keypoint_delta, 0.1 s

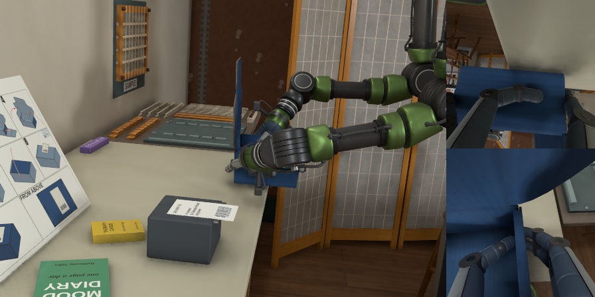R 101 379 1510, -57 81 12, 11 -7 99, 7, tips 0 -15 141, 12 9 147, -12 9 147. L 113 373 1288, 12 50 86, -99 0 13, 103, tips 0 77 144, 12 18 116, -12 -103 129. Base. Camera 1209, 1 24 97, 100 -6 0

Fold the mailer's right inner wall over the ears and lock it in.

R499501496501500494502500503t500496500i500502499m500502499 L500501503513500497485500502t500495502i500500500m500514511 B500500500
